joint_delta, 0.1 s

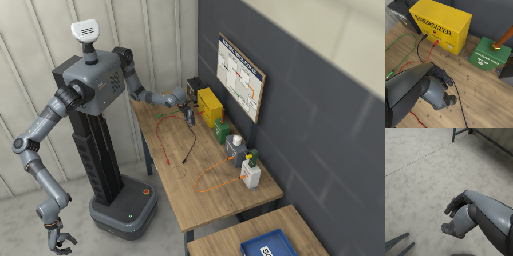R joints -34 52 22 94 50 -63 103, 307 -679 963, 47 33 -82, -30 -81 -50, 23, tips 17 27 123, 25 66 125, 6 67 124, -13 40 67. L joints 0 12 -16 116 0 -103 131, 499 226 1012, 41 -44 -80, 18 -82 54, 23, tips 17 -27 124, 25 -67 125, 6 -67 125, -13 -40 67. Torso joints 843. Base. Camera 1056 -1041 2246, -29 68 -68, 92 39 -1

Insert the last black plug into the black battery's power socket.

R502500498499499500501499t500500500i500500500m500500500r500501500 L500500501500501501499501t499501500i500500500m500500500r500500500 B500500474
